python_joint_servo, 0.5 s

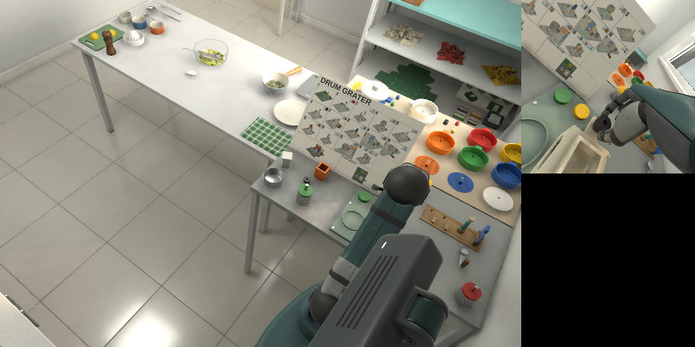R joints 80 36 108 -1 0, 177 -568 997, 0 0 -100, 18 -98 0, 12, tips 9 27 125, 20 64 126, 7 44 70. Torso joints 734. Base. Camera -20 417 2150, 41 -47 -78, -69 -72 7
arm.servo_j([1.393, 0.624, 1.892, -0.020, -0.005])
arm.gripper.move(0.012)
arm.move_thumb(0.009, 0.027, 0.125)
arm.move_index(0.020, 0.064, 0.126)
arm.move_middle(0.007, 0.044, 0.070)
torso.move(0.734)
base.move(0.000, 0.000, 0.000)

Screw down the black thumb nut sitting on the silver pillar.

arm.servo_j([1.393, 0.624, 1.892, -0.019, -0.005])
arm.gripper.move(0.021)
arm.move_thumb(0.017, 0.020, 0.125)
arm.move_index(0.014, 0.070, 0.126)
arm.move_middle(0.007, 0.044, 0.069)
